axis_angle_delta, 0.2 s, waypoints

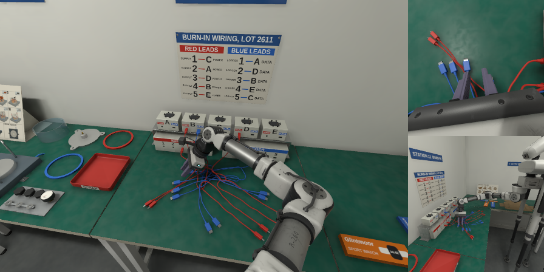R 756 161 50, -14 53 -84, 96 26 0, 26. Base. Head 7 39. Camera 255 11 657, 77 10 -63, 13 -99 0

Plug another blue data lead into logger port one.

position: -2.4 1.7 -0.4; rotation: 0.11 0.01 0.99 3.0
